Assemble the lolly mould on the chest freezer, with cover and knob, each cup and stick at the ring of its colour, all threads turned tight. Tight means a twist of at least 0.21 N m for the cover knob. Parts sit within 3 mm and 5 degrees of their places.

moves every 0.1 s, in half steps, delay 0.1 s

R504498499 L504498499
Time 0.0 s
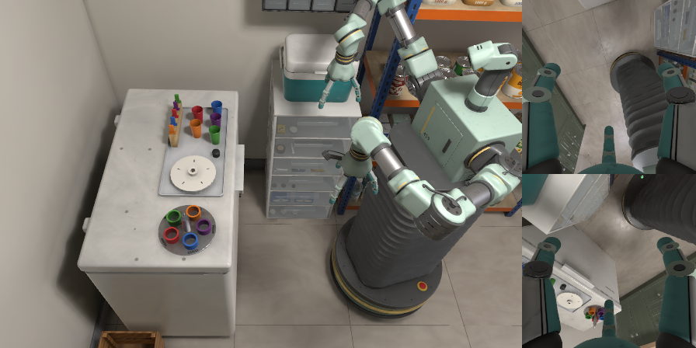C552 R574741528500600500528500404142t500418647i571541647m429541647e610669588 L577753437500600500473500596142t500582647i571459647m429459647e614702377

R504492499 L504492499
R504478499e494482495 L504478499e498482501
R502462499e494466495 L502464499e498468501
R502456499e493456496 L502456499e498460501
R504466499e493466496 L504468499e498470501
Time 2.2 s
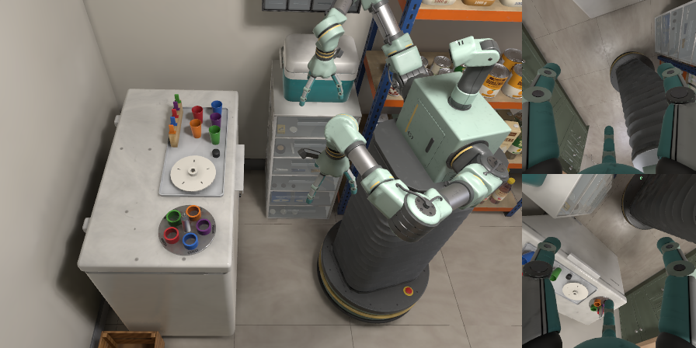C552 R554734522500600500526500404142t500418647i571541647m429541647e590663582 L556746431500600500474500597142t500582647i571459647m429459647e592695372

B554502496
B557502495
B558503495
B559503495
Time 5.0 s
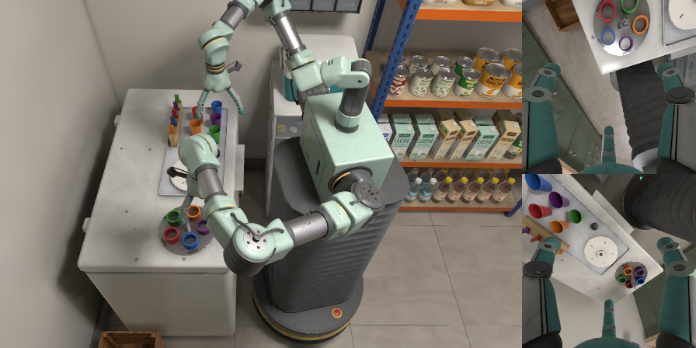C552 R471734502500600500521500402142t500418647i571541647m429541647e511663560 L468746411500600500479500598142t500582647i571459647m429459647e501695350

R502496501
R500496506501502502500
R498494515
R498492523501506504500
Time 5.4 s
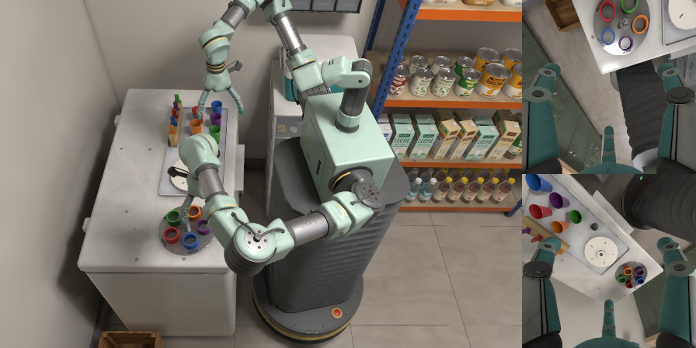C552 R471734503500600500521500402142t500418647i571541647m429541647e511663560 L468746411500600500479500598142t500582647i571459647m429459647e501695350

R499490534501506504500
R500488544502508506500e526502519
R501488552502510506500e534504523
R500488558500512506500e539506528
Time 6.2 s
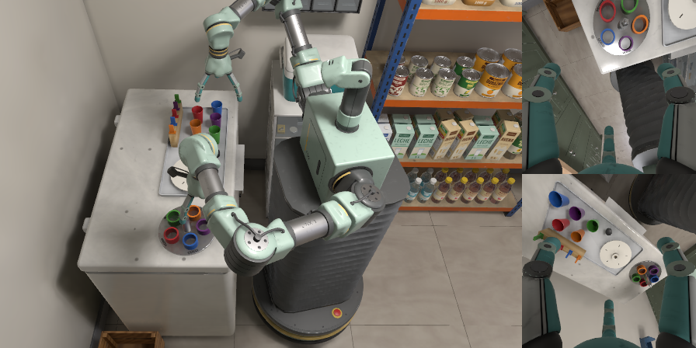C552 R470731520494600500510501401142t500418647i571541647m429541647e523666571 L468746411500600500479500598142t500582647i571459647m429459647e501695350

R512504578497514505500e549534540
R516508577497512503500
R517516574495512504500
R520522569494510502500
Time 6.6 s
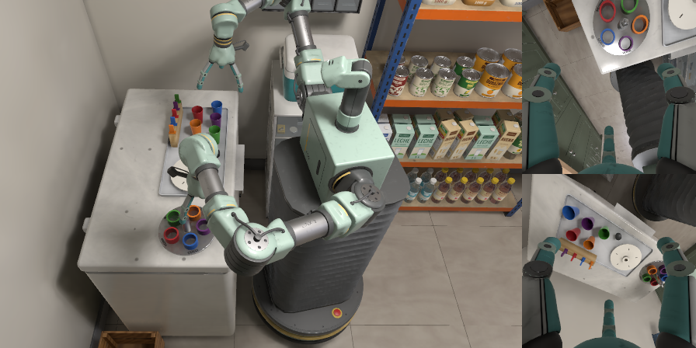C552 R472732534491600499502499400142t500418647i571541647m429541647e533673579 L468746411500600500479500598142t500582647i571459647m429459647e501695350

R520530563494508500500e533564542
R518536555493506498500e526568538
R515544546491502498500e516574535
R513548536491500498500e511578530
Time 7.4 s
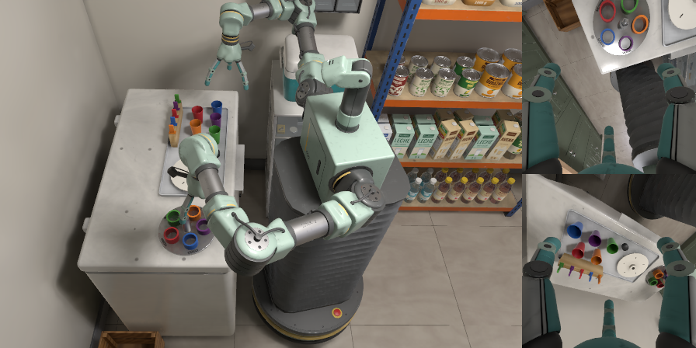C552 R476747552492599488498487401142t500418647i571541647m429541647e542699592 L468746411500600500479500598142t500582647i571459647m429459647e501695350

R492548488494484495500e462572507
R488544481497482497500e457564502
R484538475499480496500e448560499
R481534472501480498500e446550495
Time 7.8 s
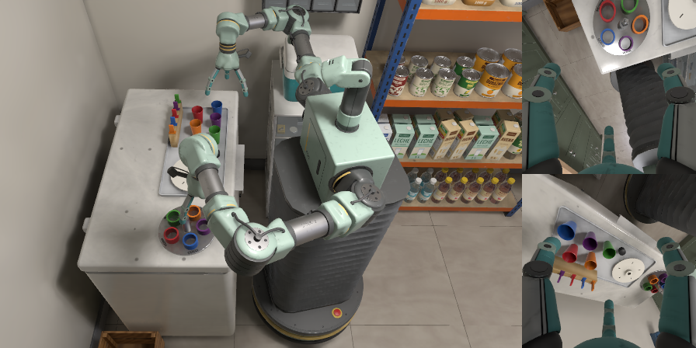C552 R474756550496598483506483402142t500418647i571541647m429541647e538711593 L468746411500600500479500598142t500582647i571459647m429459647e501695350

R480526468504478499500e443542492
R478520469504478499500
R480514466506478500500
R478510469506480500500e442522481
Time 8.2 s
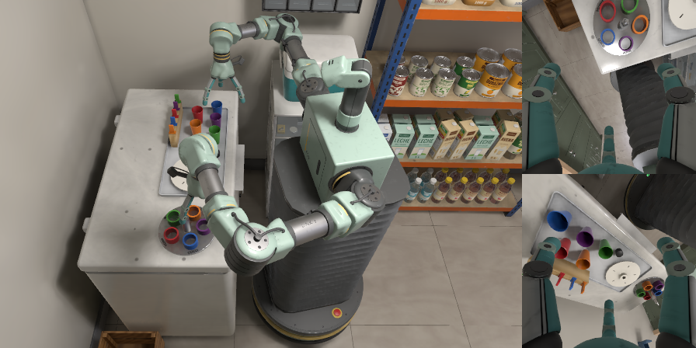C552 R471762545500599484519485403142t500418647i571541647m429541647e529719592 L468746411500600500479500598142t500582647i571459647m429459647e501695350

R479506471509480502500e447508482 Le497498505
R480502475509482502500e450502479
R481498476511482503500e453496480 Le499504502
R481492478511484503500e452494479
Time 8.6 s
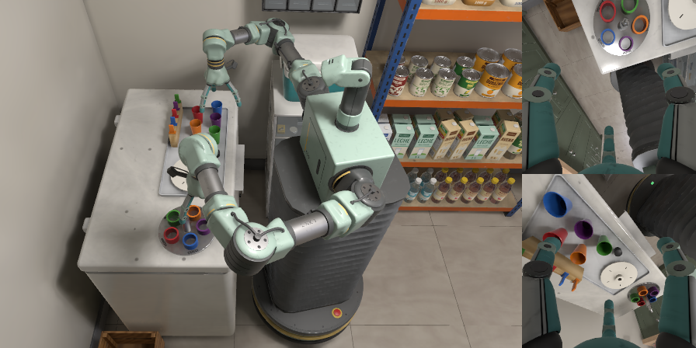C552 R467764541501599488530489405142t500418647i571541647m429541647e520721590 L468746411500600500479500598142t500582647i571459647m429459647e501695350

R484492482511486501500e461492482
R487492485509488502500e466490483
R490492488509490502500e471488486 Le497500503
R491490492507492502500e475492486
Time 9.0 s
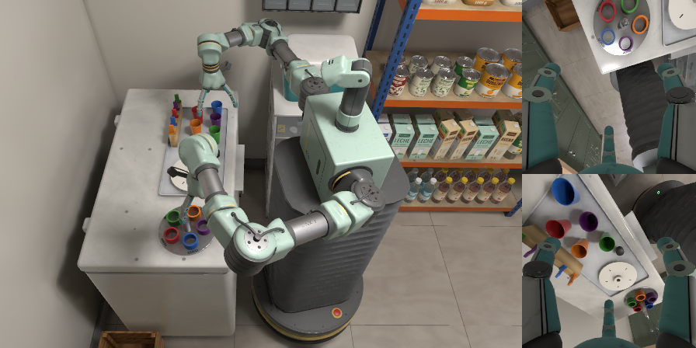C552 R463763537501600495539495408142t500418647i571541647m429541647e513720587 L468746411500600500479500598142t500582647i571459647m429459647e501695350

R494492493507494502500e480490487
R496492493
R499494496502498501500
hold
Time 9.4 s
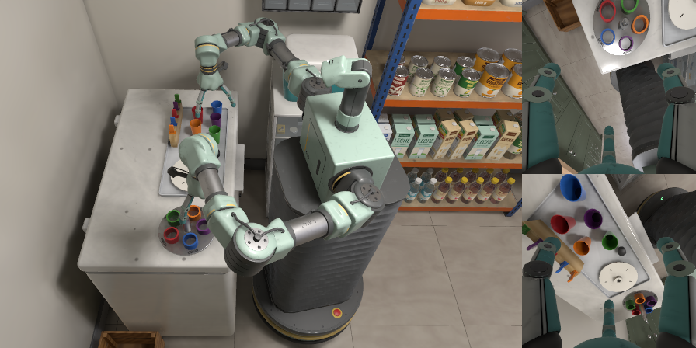C552 R461762537500600499543499410142t500418647i571541647m429541647e510718585 L468746411500600500479500598142t500582647i571459647m429459647e501695350

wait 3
R503496497
R505494496
hold
hold
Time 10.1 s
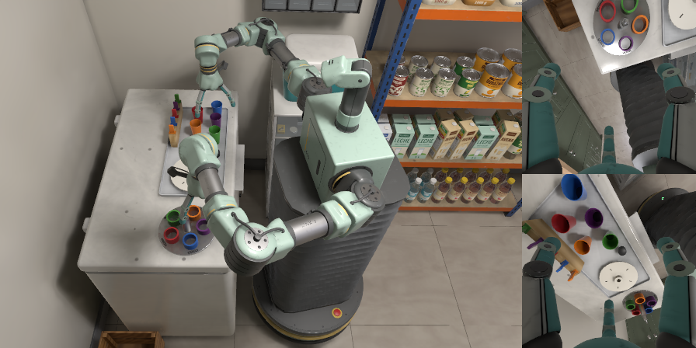C552 R461762536500600499544500410142t500418647i571541647m429541647e510718585 L468746411500600500479500598142t500582647i571459647m429459647e501695350

hold
R503502497t500502500i498499500m502499500 L511498482
R503506497t500511500i491495500m509495500 L522498462
R503514497t500512500i490494500m510494500 L539498434
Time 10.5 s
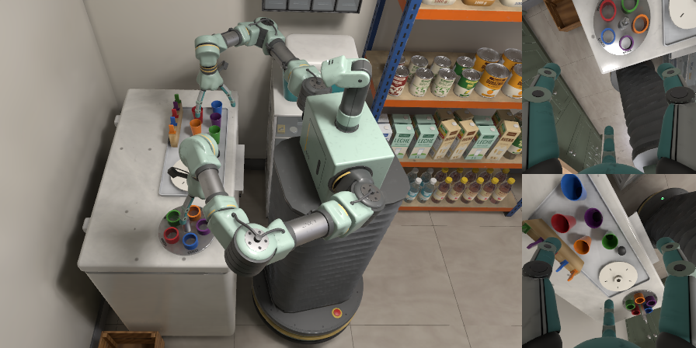C552 R461762536500600499544499410142t500420647i569540647m431540647e510718585 L468746410500600500479500598142t500582647i571459647m429459647e502695349

R503518497t500510500i491495500m509495500 L552498414
R504524499t500507499i491495499m509495499 L561498395
R504526499t500506500i491495500m509495500 L566498385
R504530499t500505500i491495500m509495500 L569498380
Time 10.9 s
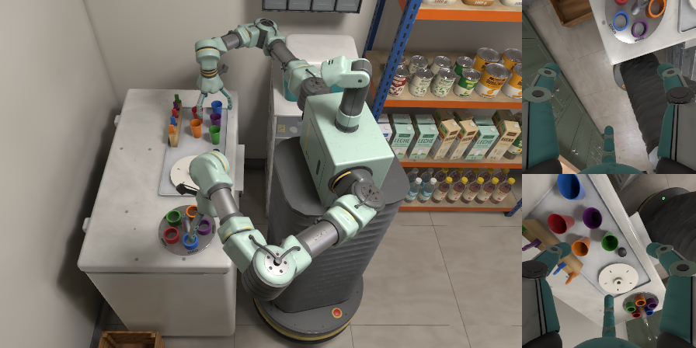C552 R461766536500600500544500410115t500434647i556532647m444532647e510719585 L477746395500600500479500598142t500582647i571459647m429459647e511696337

R504530499t500506500i490494500m510494500 L570498382
R504530499502498499500t500507500i490494500m510494500 L570498382
R502528499t500508500i490494500m510494500 L570498382
R501528498t500508500i490494500m510494500 L569498380
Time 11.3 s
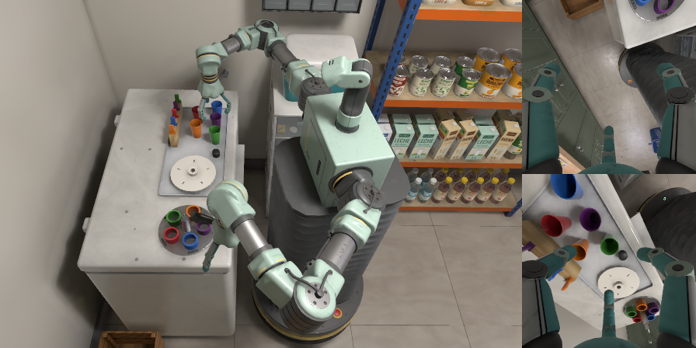C552 R462772536500600500544500410092t500441647i545526647m455526647e511720586 L489746373500600500479500598142t500582647i571459647m429459647e531698321

R502528499t500508500i496498500m504498500 L568498382
R502530499t500508500i496498500m504498500 L561498395
R502530499t500509500 L553498412
R502530499t500503500i493496499m507496499 L538498437
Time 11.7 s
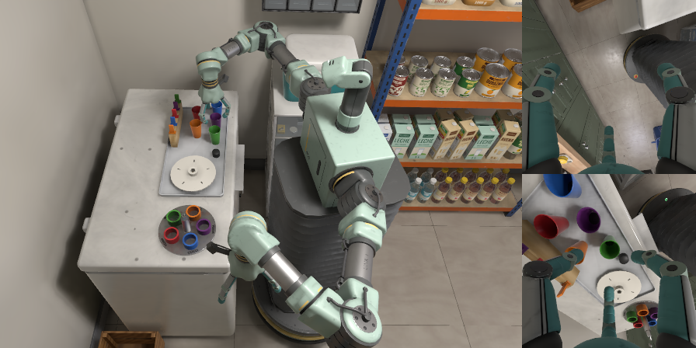C552 R461777536500600500544500410075t500451647i538522647m462522647e511722586 L500746353500600500479500598142t500582647i571459647m429459647e553702311

R500530500t500514497i479488494m521488494 L525498457
R501530502t500503499i497498499m503498499 L513498480
R502530501t500501500i506503501m494503501
R502530501
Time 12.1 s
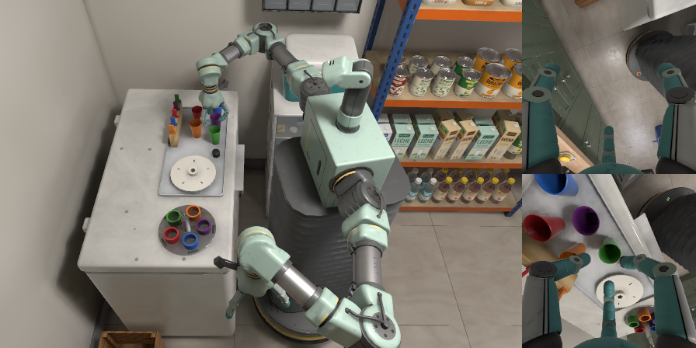C552 R461783536500600500544500410052t500460645i527516645m473516645e511723586 L504746346500600500479500598142t500582647i571459647m429459647e562704309

R502530501
R502528499
R502528499
R502524499
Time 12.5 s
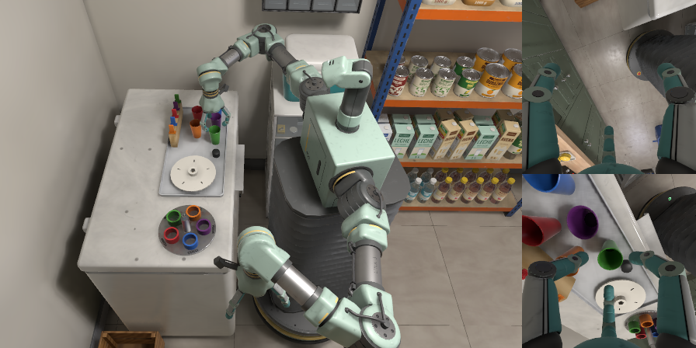C552 R461789536500600500544500410067t500458646i536520646m464520646e511725586 L504746346500600500479500598142t500582647i571459647m429459647e562704309

R502522499
R502514499
R502510499
hold
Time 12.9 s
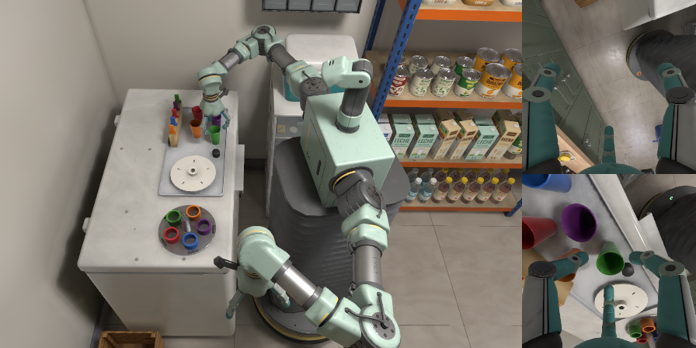C552 R461793536500600500544500410067t500458646i536521646m464521646e511726585 L504746346500600500479500598142t500582647i571459647m429459647e562704309

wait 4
L504496499
hold
L504494499
L504496499
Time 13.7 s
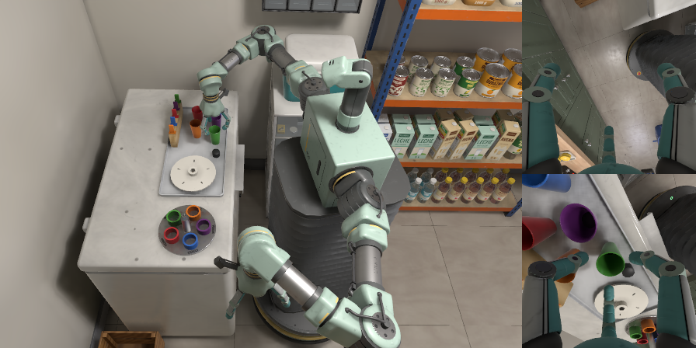C552 R461794536500600500544500410067t500458646i536521646m464521646e511726585 L504746346500600500479500598142t500582647i571459647m429459647e562704309

hold
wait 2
R504508501t500504500i496498500m504498500
R506516500
R506524500t500504500i496498500m504498500 L502498501
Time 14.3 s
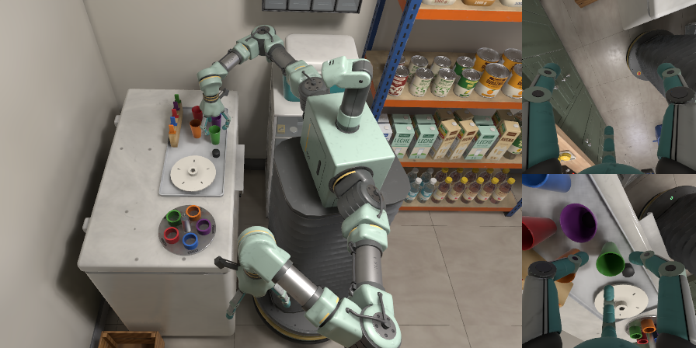C552 R461794536500600500544500410066t500459646i535520646m464520646e511726585 L504746346500600500479500598142t500582647i571459647m429459647e562704309

R506524498t500504500i496498500m504498500
R504522499t500504500i496498500m504498500
R502516499t500504500i496498500m504498500
R502510499t500504500i496498500m504498500
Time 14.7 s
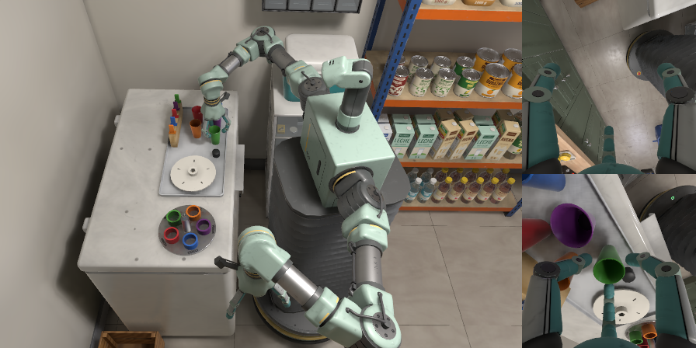C552 R462798536500600500544500410055t500464646i530518646m469518646e510727585 L504746346500600500479500598142t500582647i571459647m429459647e562704309

R502504499t500504500i496498500m504498500
R502500499t500504500i496498500m504498500
Rt500504500i496498500m504498500
Rt500504500i496497500m504497500
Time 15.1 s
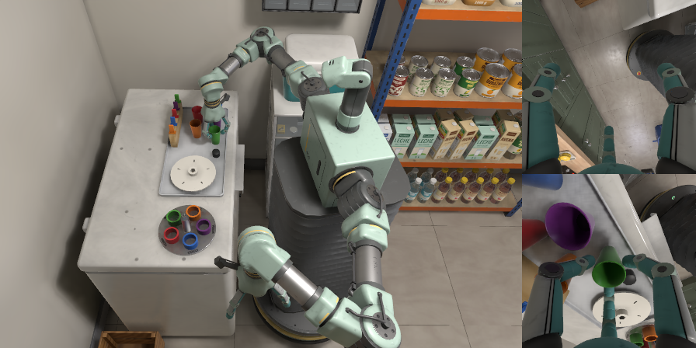C552 R462800536500600500544500410045t500469646i526515646m474515646e510728585 L504746346500600500479500598142t500582647i571459647m429459647e562704309

Rt500499500i500499500m500499500
Rt500503499i496497498m504497498
Rt500506498i491495497m509495497
Rt500509497i489494496m511494496
hold
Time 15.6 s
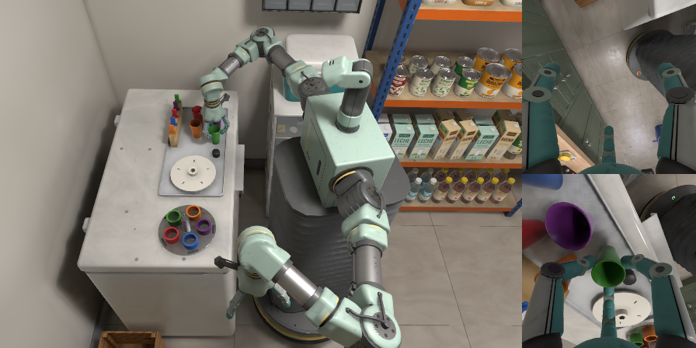C552 R462800536500600500544500410041t500471646i524514646m476514646e510728585 L504746346500600500479500598142t500582647i571459647m429459647e562704309

R501498502
hold
hold
hold
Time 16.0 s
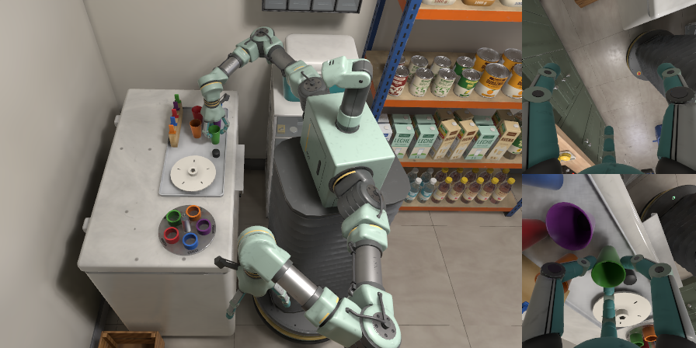C552 R462800536500600500544500410040t500471646i524513646m476514646e510728585 L504746346500600500479500598142t500582647i571459647m429459647e562704309

R502480499
R501462496
R495444474
R487438450
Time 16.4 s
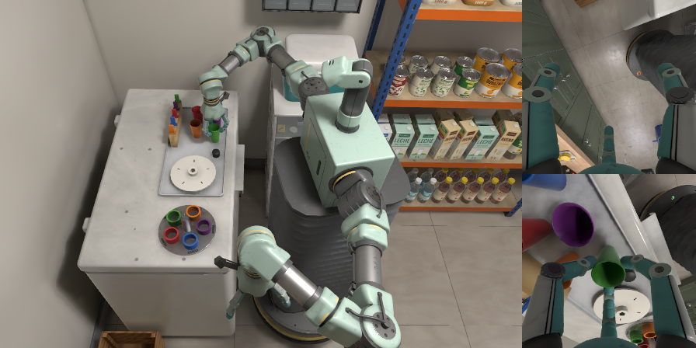C552 R461796536500600500544500410040t500471646i524513646m476514646e510727585 L504746346500600500479500598142t500582647i571459647m429459647e562704309

R478446419e430490460
R471458400
R469474386
R468482382
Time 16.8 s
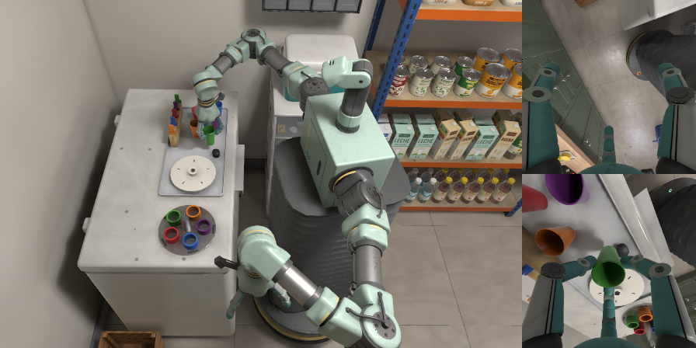C552 R457788522500600500544500410040t500471646i524513646m476514646e501726580 L504746346500600500479500598142t500582647i571459647m429459647e562704309

R468488382
R468492382
R468496382
R466498383
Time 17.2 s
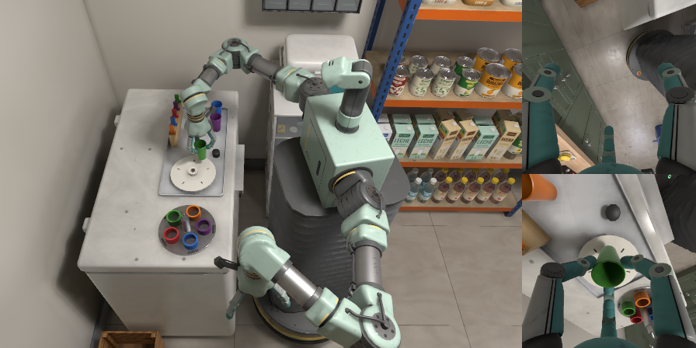C552 R451786500501600501544500410040t500471646i524513646m476514646e484727565 L504746346500600500479500598142t500582647i571459647m429459647e562704309

R466498383
R466498383
R468498382
R466498383
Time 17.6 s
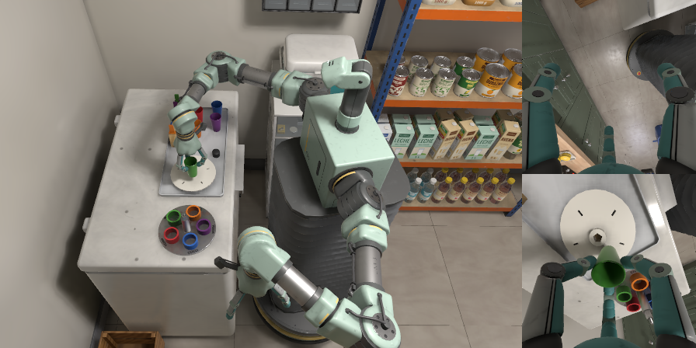C552 R444786479501600501544500410040t500471646i524513646m476514646e471728547 L504746345500600500479500598142t500582647i571459647m429459647e562704309

R466498385
R466496385499500502500
R468498384
R467498387
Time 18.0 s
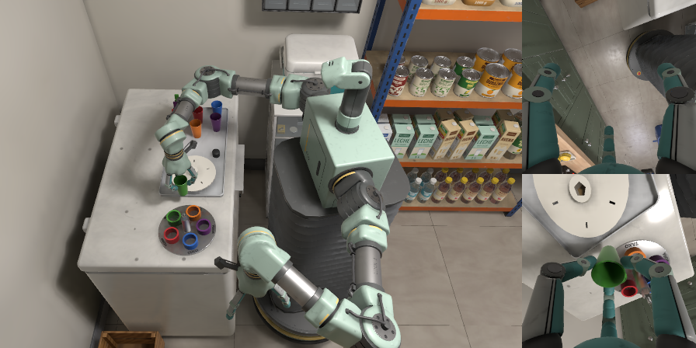C552 R438786461501600501544500410040t500471646i524513646m476514646e463728526 L504746345500600500479500598142t500582647i571459647m429459647e562704309

R471500400
R476500419
R488510451
R496516480
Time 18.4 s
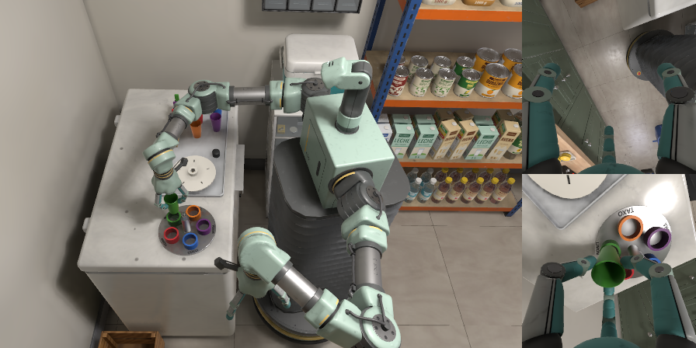C552 R432787440500600501544501410040t500471646i524513646m476514646e460728507 L504746345500600500479500598142t500582647i571459647m429459647e562704309

R500516500
hold
hold
hold
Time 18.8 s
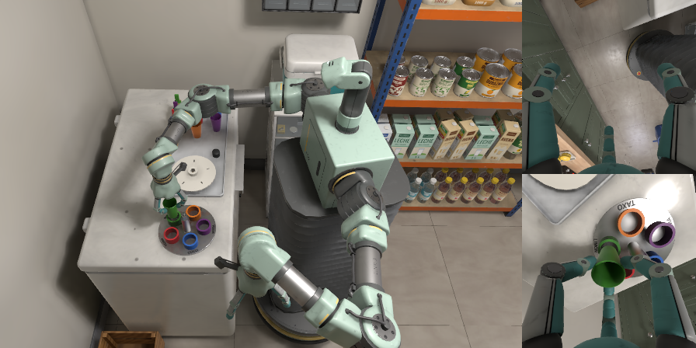C552 R432790439500600500544500410040t500471646i524513646m476514646e460730503 L504746346500600500479500598142t500582647i571459647m429459647e562704309

hold
hold
hold
R504498505
hold
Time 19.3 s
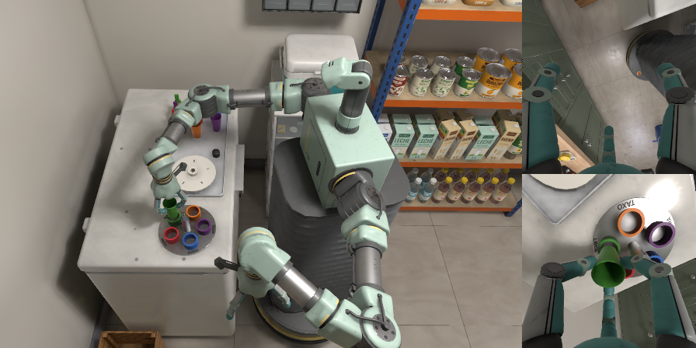C552 R432790439500600500544500410040t500471646i524513646m476514646e460730503 L504746345500600500479500598142t500582647i571459647m429459647e562704309

hold
hold
R503504503
R503514503
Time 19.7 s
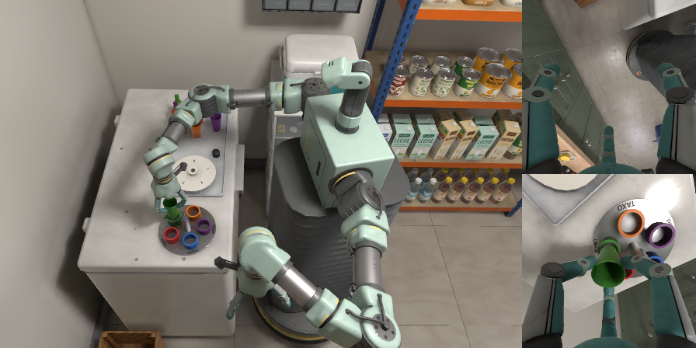C552 R432790439500600500544500410040t500471646i524513646m476514646e460730504 L504746345500600500479500598142t500582647i571459647m429459647e562704309

R504526505
R504536505
R503538503
R502536501
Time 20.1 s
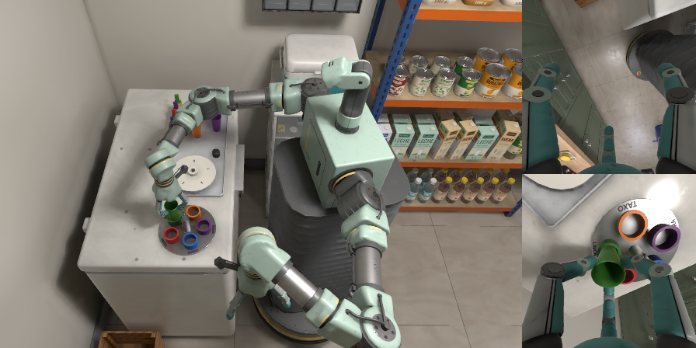C552 R432795439500600500544500410040t500471646i524513646m476514646e461732504 L504746345500600500479500598142t500582647i571459647m429459647e562704309

R502524501
R502514501
R503506503
hold
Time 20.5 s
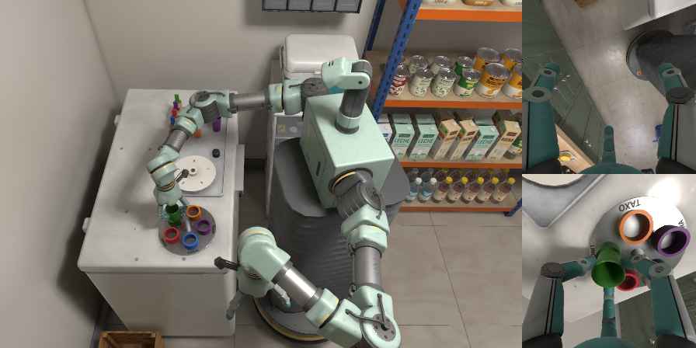C552 R432800439500600500544500410040t500471646i524513646m476514646e461736504 L504746345500600500479500598142t500582647i571459647m429459647e562704309

hold
R503500503t500506498i493496497m507495497
R501502504t500502499i498498499m503498499
R501500504t500499500i501500500m499500500
R503498503t500498500i502501500m499501500
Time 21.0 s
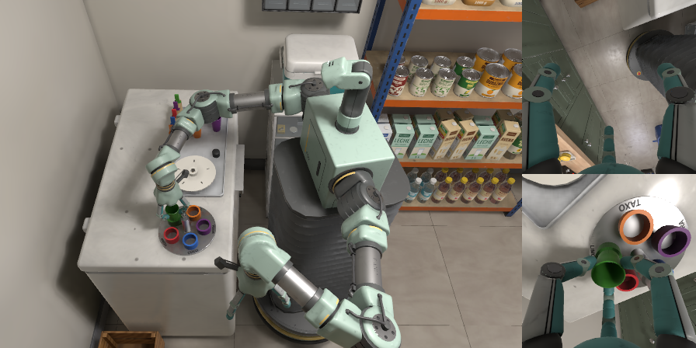C552 R432800439500600500544500410041t500471646i524514646m475514646e461736504 L504746345500600500479500598142t500582647i571459647m429459647e562704309

R502488501t500497500i503502500m497502500
R503474503t500496500i504502500m497502500
R501450510500498500500t500489500i511506500m490506500
R503434524500494500500
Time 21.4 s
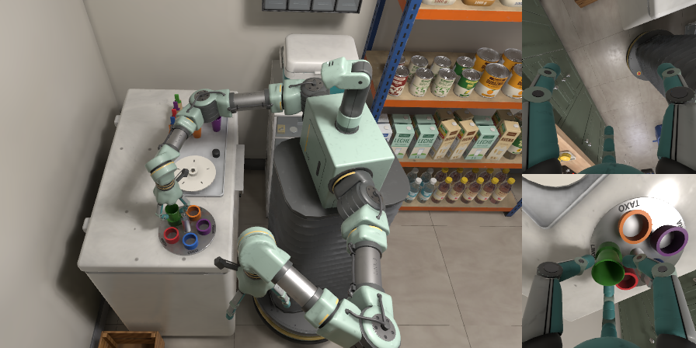C552 R432798439500600500544500410049t500467646i527516646m472516646e461735504 L504746345500600500479500598142t500582647i571459647m429459647e562704309

R507430558500490500500
R510440593500488500500i503502500
R511458624500486500500
R512476634500486500500
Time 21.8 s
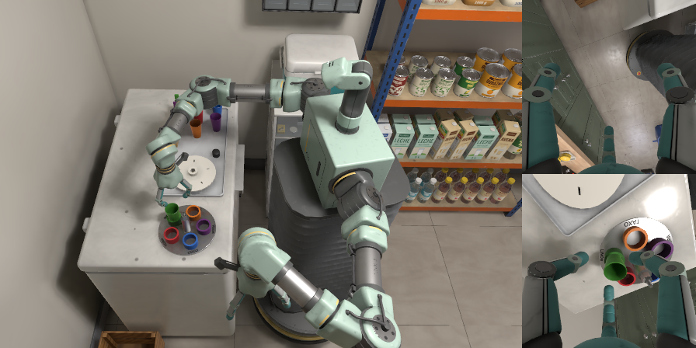C552 R433787450499600501549501413067t500458646i536521646m464521647e461728513 L504746345500600500479500598142t500582647i571459647m429459647e562704309

R513492638499484498500
R514500635500484500500
R513504636500482500500
R514506635502482499500
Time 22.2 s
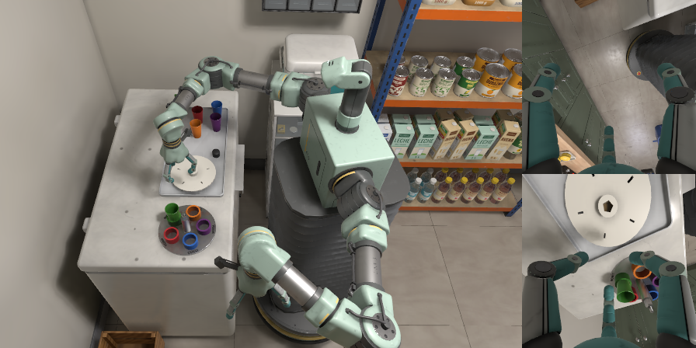C552 R435785474499600500558500418068t500458646i536521646m464521646e466725535 L504746346500600500479500598142t500582647i571459647m429459647e562704309

R513508636501482498500
R514508633500484500500
R513510636500484500500
R514510635500484500500
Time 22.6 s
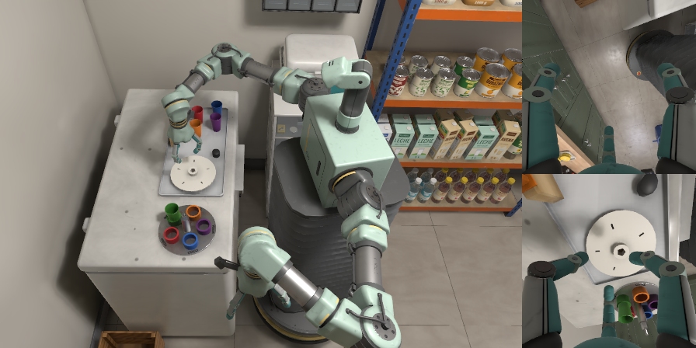C552 R437787498500600500566500425068t500458646i536521646m464521646e476725554 L504746345500600500479500598142t500582647i571459647m429459647e562704309

R513510636502484499500
R514510633500484500500
R512510634500486500500
R513510632500488500500
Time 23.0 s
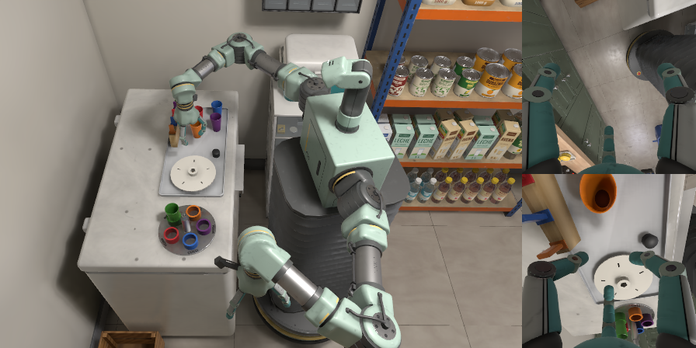C552 R440789522500600500573500432068t500458646i536521646m464521646e489724570 L504746346500600500479500598142t500582647i571459647m429459647e562704309

R511508618502490499500
R511506597502492499500
R508510562
R504514534
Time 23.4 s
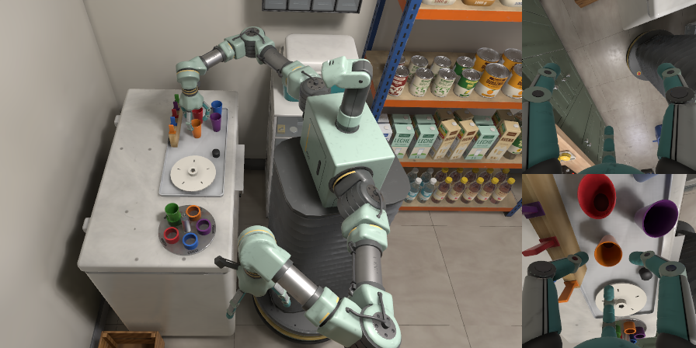C552 R442791542500600500577500437068t500458646i536521646m464521646e500724579 L504746346500600500479500598142t500582647i571459647m429459647e562704309

R501512512
hold
hold
hold
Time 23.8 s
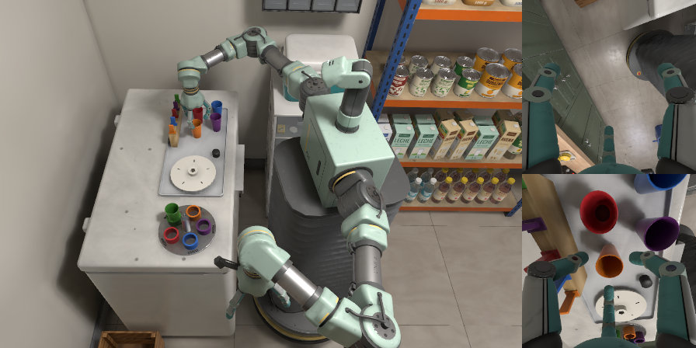C552 R442793545500600501578500437068t500458646i536521646m464521646e502725581 L504746346500600500479500598142t500582647i571459647m429459647e562704309

hold
hold
R501496498
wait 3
R503506495t500503500i497498500m504498500
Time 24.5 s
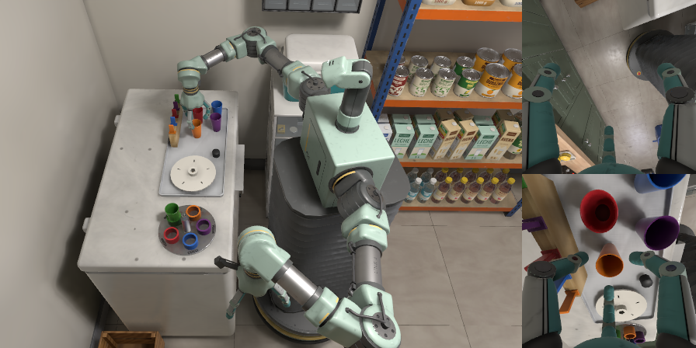C552 R442793545500600501578500437068t500458646i536521646m464521646e502725580 L504746346500600500479500598142t500582647i571459647m429459647e562704309

R502516493t500504500i496498500
R502526491m504498500
R503526495t500504500i496498500m504498500
R503522497t500504500i496498500m504498500
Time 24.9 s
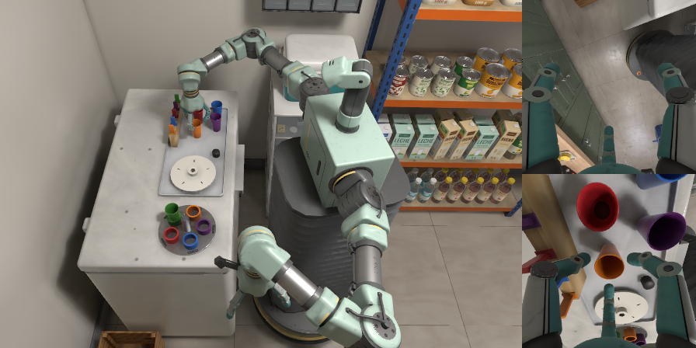C552 R442796544500600501578500437060t500462646i533519646m467519647e501726580 L504746346500600500479500598142t500582647i571459647m429459647e562704309

R502516499i496498500m504498500
R502510499t500504500i496498500m504498500
R502506501i497498500m504498500
Rt500504500i497498500m504497500
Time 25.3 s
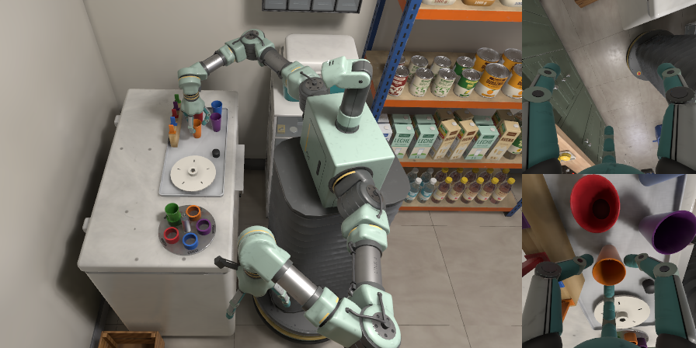C552 R442800544500600501578500437050t500466646i528517646m472516647e501727580 L504746346500600500479500598142t500582647i571459647m429459647e562704309

Rt500504500i497498500m504497500
Ri497498500m504497500
Rt500504500i497498500m504498500
Rt500501500i499499500m502499499
R502494499t500504499i494496498m506497498
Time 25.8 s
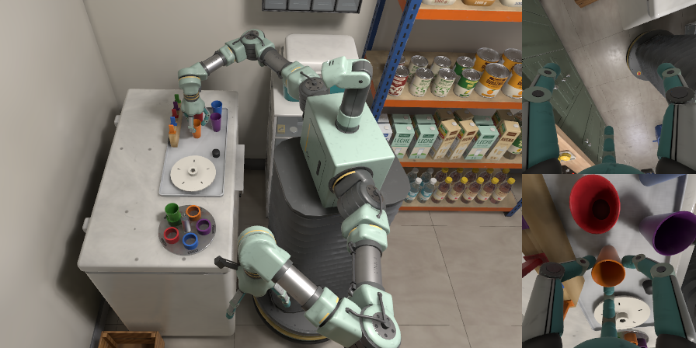C552 R442800544500600501578500437042t500470646i525515647m476514647e501727580 L504746346500600500479500598142t500582647i571459647m429459647e562704309

R503480497t500507498i490494496m510494496
R503462489t500508497i489494495m511494495
R504448463498496501500i490494496m510494496
R507448431500492500500
